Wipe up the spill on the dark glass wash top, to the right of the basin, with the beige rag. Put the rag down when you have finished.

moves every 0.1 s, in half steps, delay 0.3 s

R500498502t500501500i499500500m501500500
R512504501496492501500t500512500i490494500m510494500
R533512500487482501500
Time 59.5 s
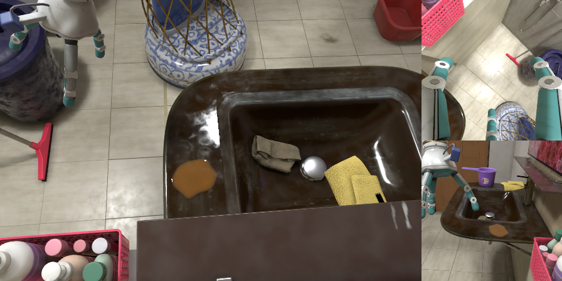C567 R439618337462590479468509594142t500418647i571541647m429541647e505573403

R562522499479468501500t500511499i491495499m509495499e554528563
R587532499472456503500t500507499i492496499m508496499e563556584
R602538495467448508500t500506500i496498500m503498500e563576601
R613544495466444514500t500502500i499499500e558592614
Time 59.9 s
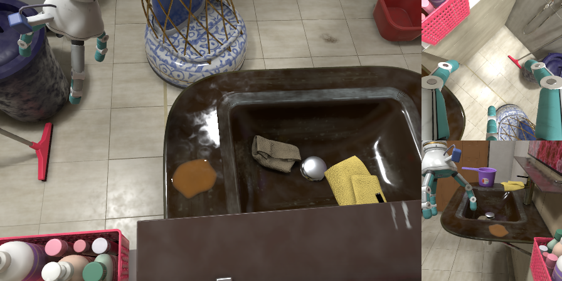C567 R442620336463589473462512592126t500429647i561535647m439535647e507574405

R620544491466442520500t500504502i487492501m513492501e550596620
R628550493469442525500t500501500i498499500m502499500e547592617
R635550489472442530500t500503500i493496500m506496500
R639554488479444536500t500500499i505503499m495503499
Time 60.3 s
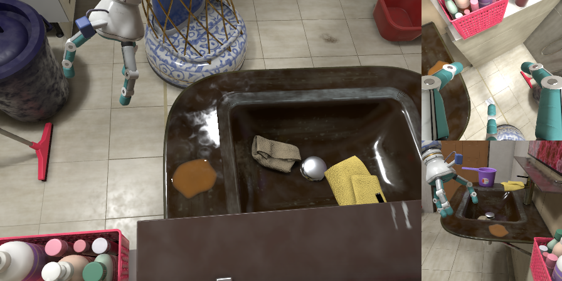C567 R460627334472580447435525572115t500435647i557533647m443533647e518585420

R642554486483448541500
R641556488492452548500
R642554486499454551500i502501500
R644554485509456554500
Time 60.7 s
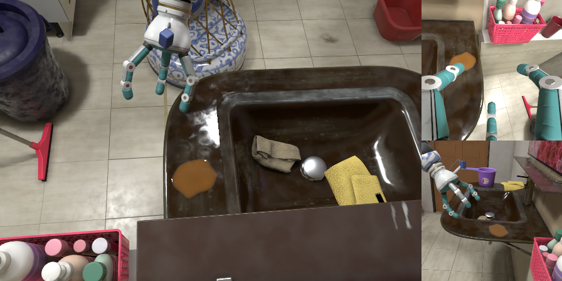C567 R483635331480566428411519542106t500437647i552530647m448530647e526599439

R639554481517458556500
R639558481523460557500
R632564482527460556500
R625566480532462553500
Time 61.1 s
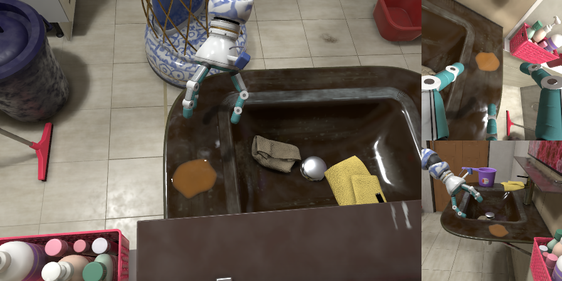C567 R508645328480561423402490517111t500437647i555532646m445532646e532608448

R611566478535464550500
R596566479537466542500
R583562482536468536500
R564550485532474527500
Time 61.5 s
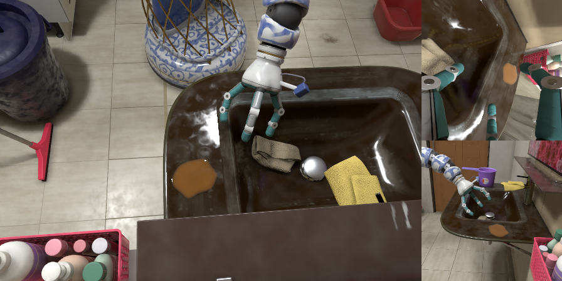C567 R531657325476566429410457490111t500437647i555532647m445532646e538612442

R544540490526482519500
R525522492516488510500
R513512499510494502500
hold
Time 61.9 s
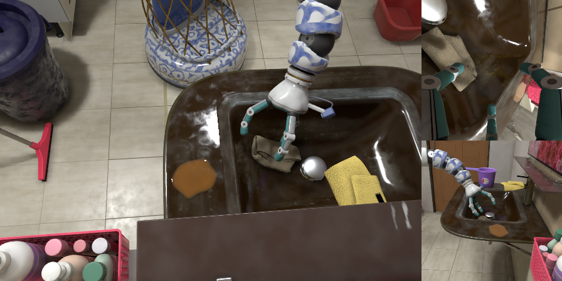C567 R545668321472574439425443466111t500437647i555532647m445532646e543609429

hold
hold
R500496502500500500500
hold
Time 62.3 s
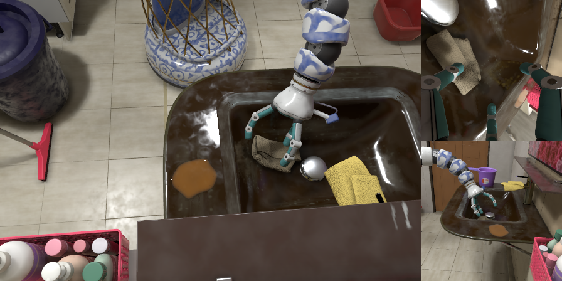C567 R547670321472576442428443460111t500437647i555532647m445532646e544607424

R499494504
hold
R499494504
hold
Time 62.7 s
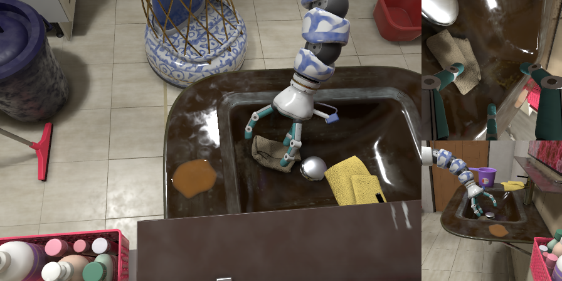C567 R547670321472577442428443460111t500437647i555532647m445532646e544606424

hold
Rt500502500i499499500m502499500
R498512500t500506500i496497500m505497500
R497536497
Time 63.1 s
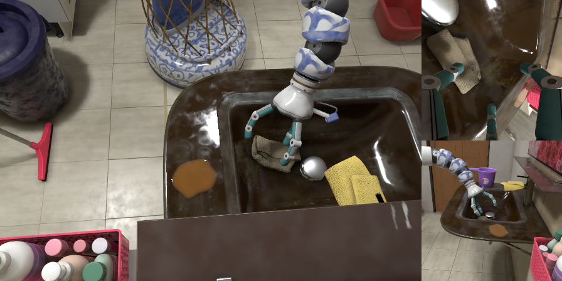C567 R547670321472577442428443460111t500437647i555532647m445532646e544606424

R495554495i495498500m505497500
R495558495i495498500m505497500
R497550495i495498500m505497500
R497536497t500501500i495497500m505497500
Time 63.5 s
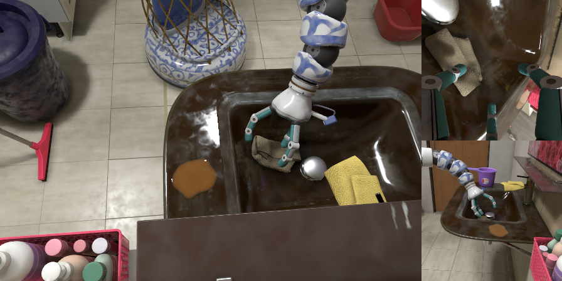C567 R546673320472577442428443460102t500442647i552529647m449529646e543607423

R496528501t500503500i496497500m505497500
R499518504t500504500i496497500m505497500
R500512502t500504500i496497500m505497500
R500510502t500503500i495498500m504497500
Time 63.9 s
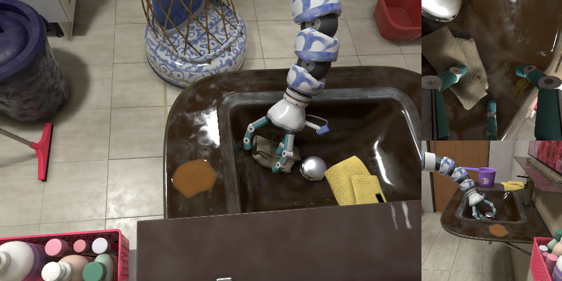C567 R546682319472576442428443460093t500443647i546527646m455526646e541609420

Rt500505500i495498500m504498500
R498506501t500505500i496498500m504498500
R498506501t500505500i496497500m504498500
R498506501t500505500i496497500m504498500
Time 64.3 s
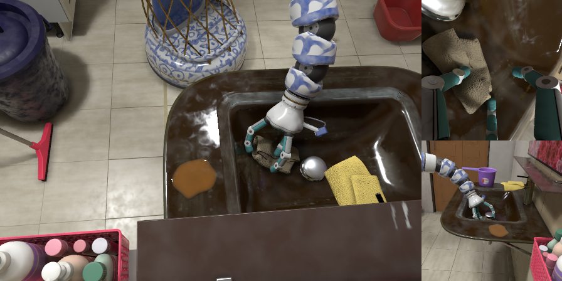C567 R546684319472577442428443460080t500449646i542524646m461523646e540610419

R498506501t500505500i496497500m504498500
R498506501t500504501i496498500m504498500
R498506501t500504501i496498500m504498500
R498508501t500504501i496498500m504497500
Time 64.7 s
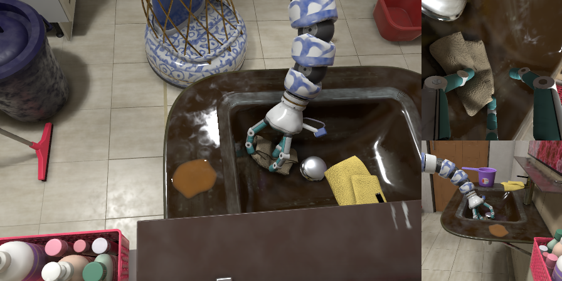C567 R546685319472577442428444460068t500457646i537521647m465521646e540610418

R497508503t500504500i496498500m504497500
R495508503t500504500i496498500m504497500
R495506503t500503501i496498500m504498500
R496506501t500503501i496498500m504498500
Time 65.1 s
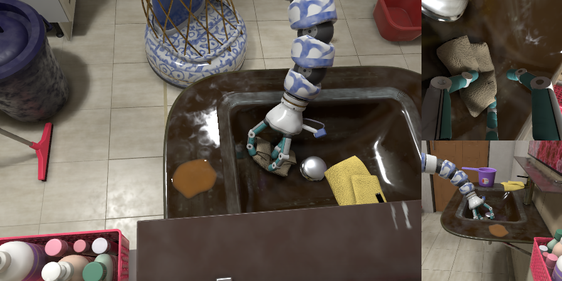C567 R546686319473577442428444460057t500465646i533519647m469518646e540610418

R496508501t500502501i496497500m504498500
Rt500503501i496497500m504497500
R495506503t500502501i496497500
R495506503t500502501i496498500m503497500
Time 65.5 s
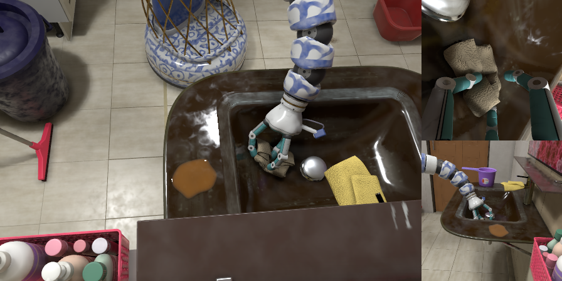C567 R546687319473577442428444460045t500472645i528516647m474516646e540610418

R496506501t500501501i496498500m503497500
R496506501t500501502i496498500m503498501
R494506500t500500502i496498500m503498501
R494506500500500502500t500500502i496498500m503497500
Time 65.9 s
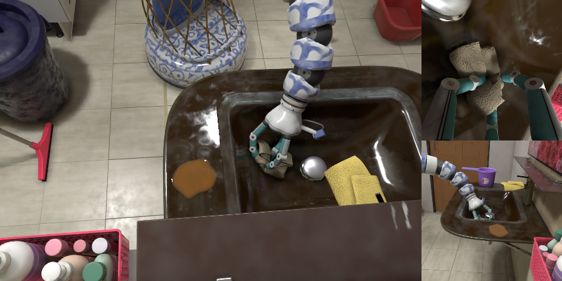C567 R546688319473577442428444460033t500479645i524513647m478513646e540611417

Rt500501502i496498500m504496500
Rt500501502i495497500
Rt500501502i495497500m503496500
R494502500t500502502i495497500m504495500
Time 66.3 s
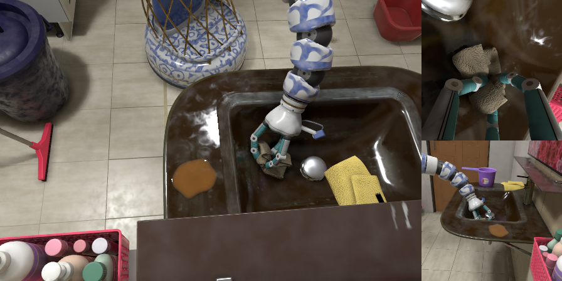C567 R546689319473577442428444460024t500484645i520511647m482512646e540611417

R494500500t500502501i494497499m500498499
Rt500503501i494496499m500498499
R494502500t500498500i493496499
Ri493496499
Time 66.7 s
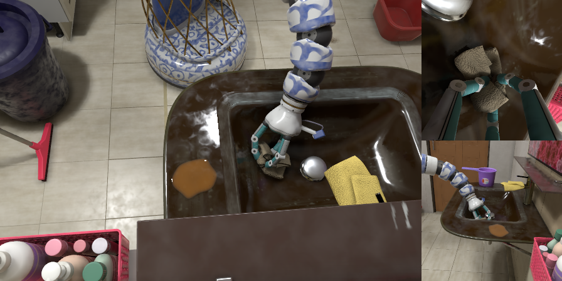C567 R546689319473577442428443459019t500487646i517510648m484512648e540611417

Ri493496498m500497499
Rt500500501i495497497m501496499
R496496501t500511495i482490489m514489492
R495478503498500500500t500520489i471484478m526482483
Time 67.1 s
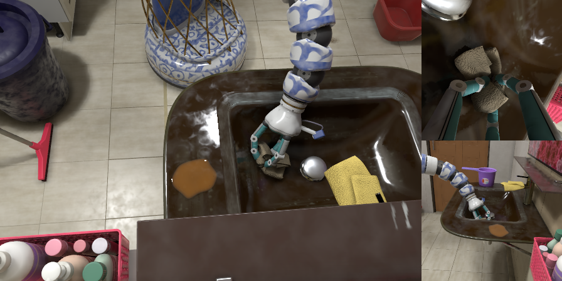C567 R546689319472576442428443460017t500487646i514508649m483513647e540611417

R494454500495500497500t500525484i466481471m533479475
R491422502491502494500m531480476
R487400503488502491500t500523485
R481384503486502488500
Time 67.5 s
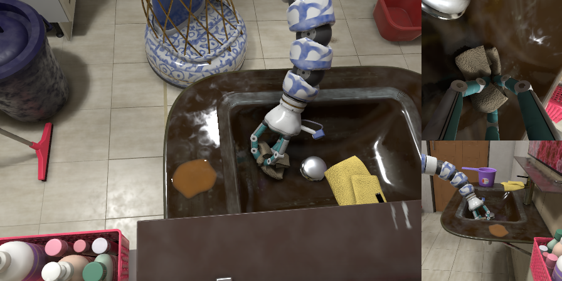C567 R546687319473576441428443460011t500490645i510505646m485511646e540611418

R471372501483502487500
R452372502481504485500e495482550
R435374502479504484500
R413390503480504482500
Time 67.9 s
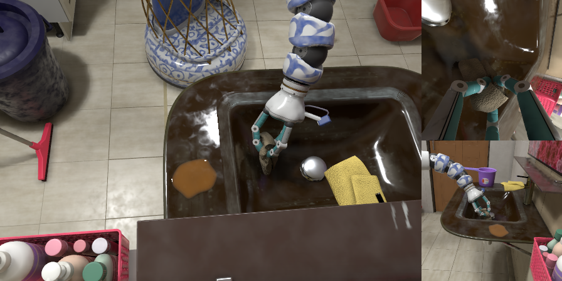C567 R544670319477574437424446464010t500490645i510505646m486511646e540611426

R394412504478504482500
R377438498478502482500i468483473
R366466493477502484500
R368500477479502484500
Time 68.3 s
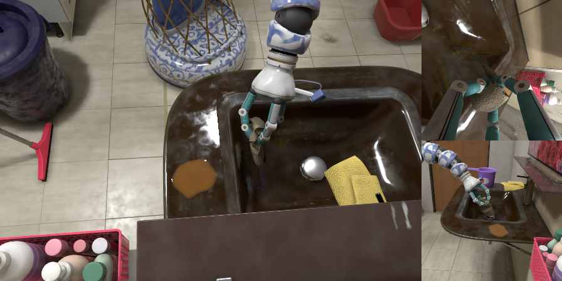C567 R532651319484569430418451471010t500490645i510505646m486511645e538608434

R380528461483502487500
R409552452488502491500t500521487i470484476m526481480
R437560449491502494500t500517490i475487481m521484485
R462556455t500519488i472485478m524482482
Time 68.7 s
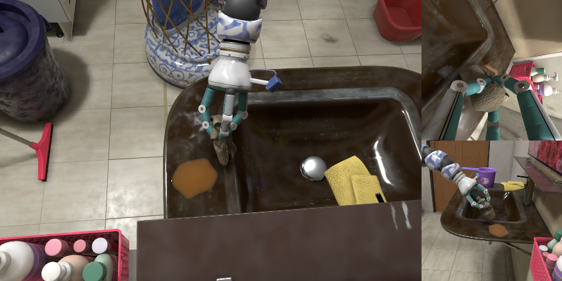C567 R511646316490562422413456477010t500490645i511505646m487511645e526611438

R480548464t500522486i469484474m527480479
R489526477t500523485i468483473m528480478
hold
R498502500t500521487i470484476m525481480
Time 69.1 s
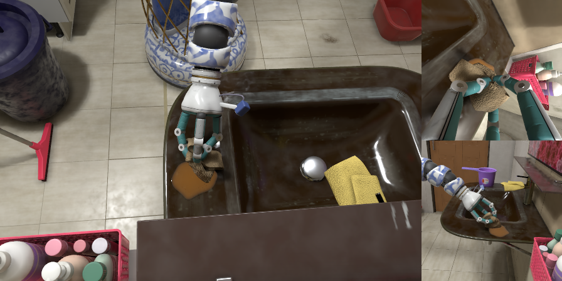C567 R500656307491558419411458480010t500490645i511505646m487512645e514616432

Rt500515491i477488483m519485487
Rt500509495i484492490m512489493
R500498502
hold
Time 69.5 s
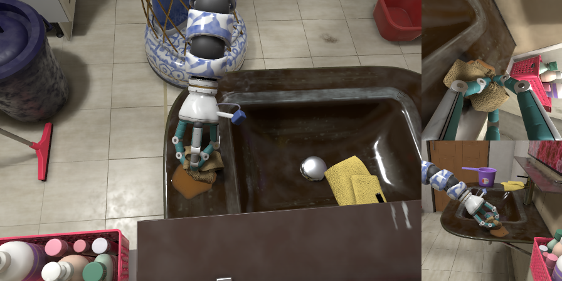C567 R499659305491558419411458480010t500490645i511505646m487512645e512617429

hold
hold
R501498502
hold
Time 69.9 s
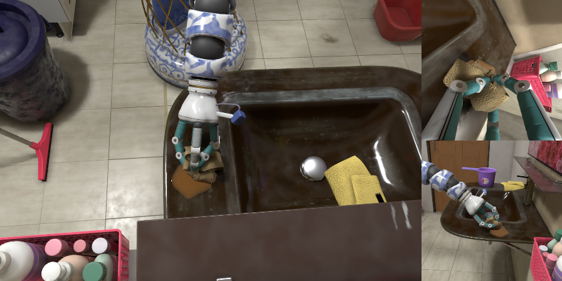C567 R499659305491558419411458480011t500489645i511504646m486512646e511617429

hold
hold
R498498500
R494506492500498498500
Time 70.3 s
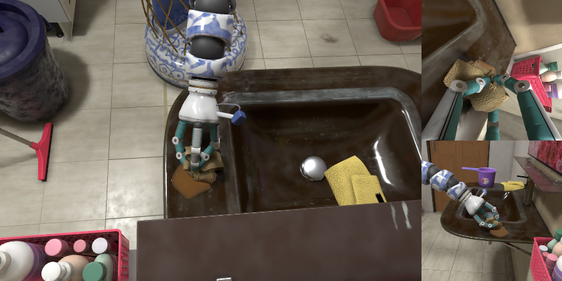C567 R499659305491558419411458480011t500489645i511504646m486512646e511617429

R490512483
R486518474499498498500
R488518472
R502514476
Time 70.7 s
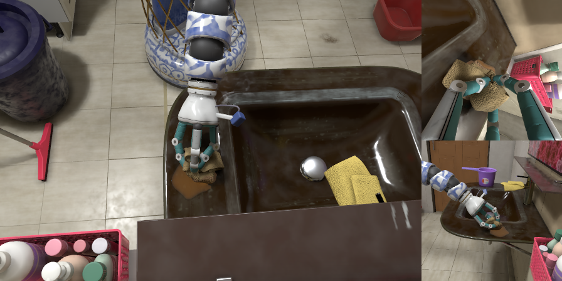C567 R499660304492558419411459480011t500489645i511504646m486512646e511617428

R517506484
R532502496t500513493i480491487m516487490
R538500512t500516491i477489484m519485487
R532500527t500518490i474487481m522483484
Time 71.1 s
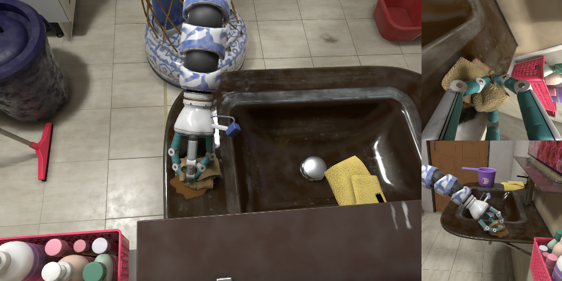C567 R497663299492558419411459480011t500489645i511504646m486512646e507617423

R519500540t500520488i471485478m525482482
R499502543t500522486i469484475m527480479
R479502542t500523485i468483473m528480477
R462502528
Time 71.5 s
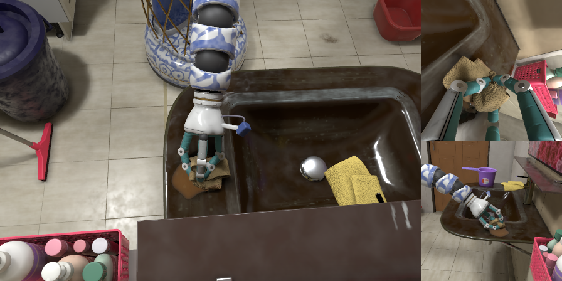C567 R503663301493558419411459479010t500490645i511505646m487512645e511617424

R452500511
R450498487500500500500t500521487i470485476m526481480
R454498470t500515491i477488483m519485487
R470500457t500509495i484492490m512489493
